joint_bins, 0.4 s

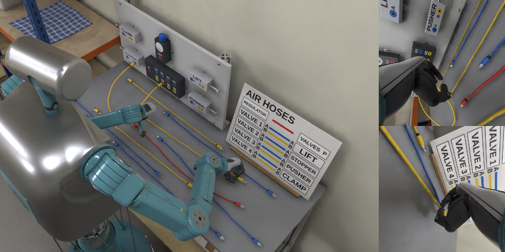R joints 29 42 -48 91 -2 -62 39, 522 -355 26, 10 -46 -88, 99 7 8, 0, tips 18 37 106, 19 54 108, 7 44 66. L joints 20 4 -45 106 -33 -98 27, 442 123 98, 6 47 -88, -100 0 -7, 6, tips 18 -32 107, 18 -62 108, 7 -44 75. Torso joints 390. Base. Camera -195 -775 1337, 46 45 -77, 70 -72 0

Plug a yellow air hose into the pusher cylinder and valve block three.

128 129 129 131 130 125 127 0 128 129 128 128 128 128 128 129 126 128 128 128 128 128 128 128 16 128 128 128 128 128 128 128 128 128 128 128 128 128
